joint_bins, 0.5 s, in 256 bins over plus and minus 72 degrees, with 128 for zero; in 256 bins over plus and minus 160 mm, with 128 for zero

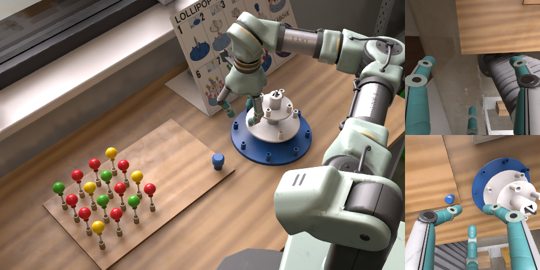R joints 107 101 -105 107 -131 114 -52, 287 -582 920, -1 -1 -100, -94 -35 1, 45, tips 0 -30 146, 27 15 147, -27 15 147. L joints 116 41 -90 113 -107 121 -59, 415 180 1103, 0 0 -100, 0 -100 0, 142, tips 0 82 147, 71 -41 147, -71 -41 147. Torso joints 339. Base. Camera 87 348 1887, 21 -64 -74, -95 -31 0

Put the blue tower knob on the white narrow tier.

117 113 111 133 140 91 143 81 128 128 128 128 128 128 128 128 128 128 128 128 128 128 128 128 255 128 128 128 128 128 128 128 128 128 128 128 128 128
